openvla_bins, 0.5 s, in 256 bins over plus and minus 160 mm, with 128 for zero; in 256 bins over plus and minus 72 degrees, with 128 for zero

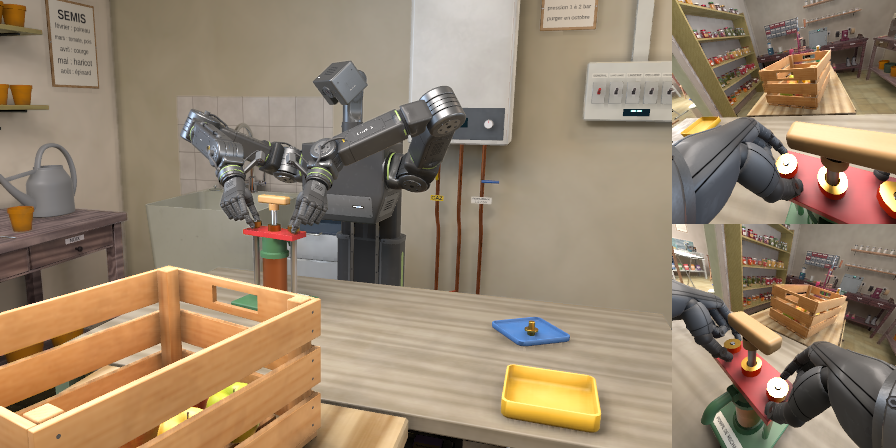R -190 -5 1368, 48 87 9, -15 18 -97, 20, tips 13 17 104, 13 62 105, 5 37 60, -9 33 53, -18 33 47. L -96 5 1317, -48 88 6, -21 -18 96, 21, tips 13 -16 104, 12 -63 105, 5 -36 60, -9 -34 53, -19 -34 48. Base. Camera 1302, 1 -98 -20

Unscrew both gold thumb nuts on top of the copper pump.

129 128 129 127 197 141 65 128 128 128 128 128 128 128 128 130 128 128 130 129 128 130 128 129 126 128 197 142 68 128 128 128 128 128 128 128 128 128 128 128 130 128 128 128 128 128 128
